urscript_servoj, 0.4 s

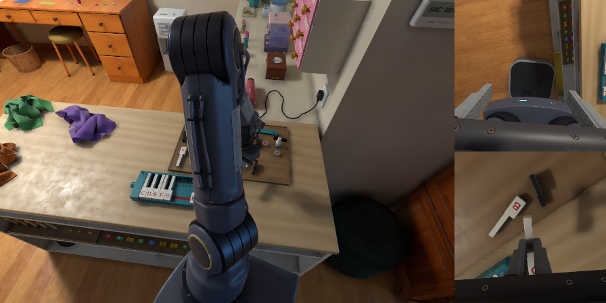R joints 26 16 -58 122 20 30 10, 122 -511 877, -1 -1 -100, -96 28 1, 9. L joints -37 18 3 86 -16 89 42, 375 43 1175, 0 0 -100, 0 -100 0, 110. Torso joints 528. Base. Head -68 52. Camera 0 -72 1535, 23 -57 -79, -93 -37 0
servoj([0.4610, 0.2784, -1.0097, 2.1352, 0.3454, 0.5222, 0.1770]) # right
rq_move(234) # right
servoj([-0.6516, 0.3110, 0.0474, 1.5057, -0.2808, 1.5584, 0.7352]) # left
rq_move(0) # left
set_torso([0.528])
set_base([0.000, 0.000, 0.0000])
set_head([-1.1897, 0.9034])

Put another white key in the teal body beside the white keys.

servoj([-0.0129, 0.3016, -1.0521, 2.2502, 0.1435, 0.4407, 0.4174]) # right
rq_move(254) # right
servoj([-0.6509, 0.3104, 0.0473, 1.5062, -0.2800, 1.5576, 0.7344]) # left
set_base([0.000, 0.000, 0.0001])
